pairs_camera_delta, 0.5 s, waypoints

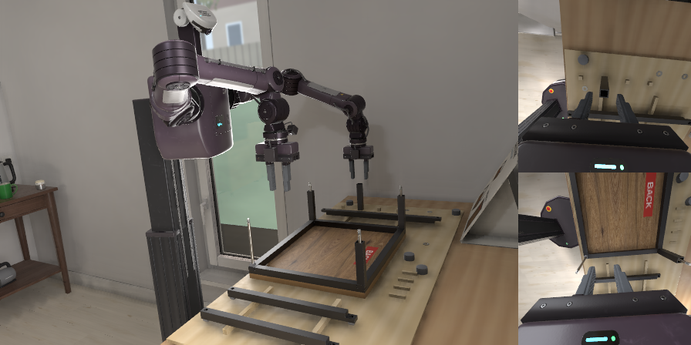R 57 38 1198, 9 97 21, 86 3 -51, 34. L 402 14 1749, 9 97 21, 86 3 -52, 44. Base. Camera 564, -9 -97 -21

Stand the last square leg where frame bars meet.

R: position x=+0 y=+0 z=+0 | L: position x=+3 y=+44 z=+9 | base forward=+0 left=+0 turn_left=+0.0
